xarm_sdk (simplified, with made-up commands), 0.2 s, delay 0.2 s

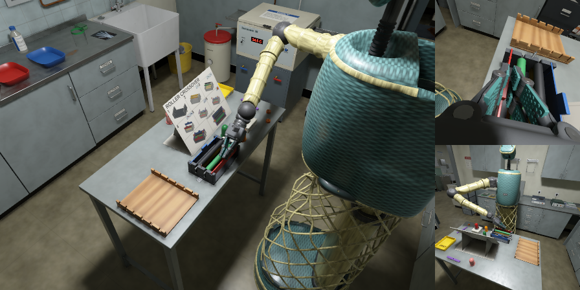R 507 53 101, 13 80 -58, 99 -16 0, 7. Base. Camera 134 951 1105, 30 -65 -70, -91 -42 0
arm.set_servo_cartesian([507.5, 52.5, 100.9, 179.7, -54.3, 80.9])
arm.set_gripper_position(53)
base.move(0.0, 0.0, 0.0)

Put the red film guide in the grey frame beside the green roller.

arm.set_servo_cartesian([507.4, 52.6, 96.8, 179.0, -54.2, 81.5])
arm.set_gripper_position(0)
